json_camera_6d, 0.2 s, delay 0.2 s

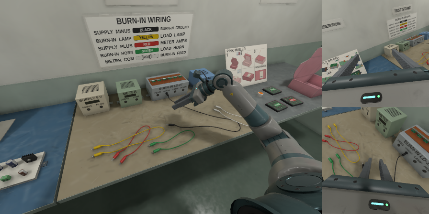R 80 -11 684, -65 38 65, 36 -61 71, 29. L -627 110 202, 4 -59 81, 99 12 4, 128. Base. Head -22 40. Camera 542, 0 -76 -65
{"right": {"position": [0.080, -0.011, 0.684], "rotation": [-0.666, -0.699, -0.260, 0.358, -0.605, 0.711], "gripper": 0.029}, "left": {"position": [-0.627, 0.110, 0.202], "rotation": [0.118, -0.799, -0.590, 0.992, 0.117, 0.039], "gripper": 0.128}, "base": [0.000, 0.000, 0.000], "head": [-0.381, 0.701]}

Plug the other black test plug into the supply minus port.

{"right": {"position": [0.088, 0.036, 0.659], "rotation": [-0.707, -0.577, -0.409, 0.081, -0.640, 0.764], "gripper": 0.029}, "left": {"position": [-0.627, 0.110, 0.202], "rotation": [0.119, -0.798, -0.590, 0.992, 0.118, 0.040], "gripper": 0.128}, "base": [0.000, 0.000, 0.000], "head": [-0.380, 0.701]}
